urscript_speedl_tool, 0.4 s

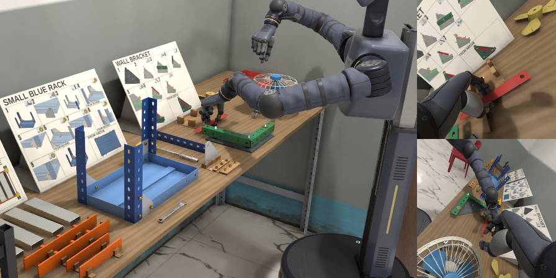R 257 585 2218, 0 100 -1, -58 0 -82, 7, tips 15 31 124, 15 63 125, 6 43 74, -10 40 66, -21 39 59. L 57 814 2086, -3 100 1, 86 3 -52, 19, tips 15 -30 124, 24 -64 125, 6 -64 125, -9 -40 58, -21 -40 52. Base. Camera 1638, 2 39 92, 100 -5 0

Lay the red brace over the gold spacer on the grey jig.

speedl(in_tool([0.000, 0.000, 0.000, 0.00, 0.00, 0.00]), a=5) # right
rq_move(236) # right
set_thumb([0.000, 0.000, 0.000]) # right
set_index([0.000, 0.000, 0.000]) # right
set_middle([0.000, 0.000, 0.000]) # right
set_ring([0.000, 0.000, 0.000]) # right
set_little([0.000, 0.000, 0.000]) # right
speedl(in_tool([0.000, -0.001, -0.005, 0.00, 0.00, 0.00]), a=5) # left
rq_move(243) # left
set_thumb([0.000, 0.000, 0.000]) # left
set_index([0.000, 0.000, 0.000]) # left
set_middle([0.000, 0.000, 0.000]) # left
set_ring([-0.002, -0.002, -0.002]) # left
set_little([0.000, 0.000, 0.000]) # left
set_base([0.000, 0.000, 0.000])
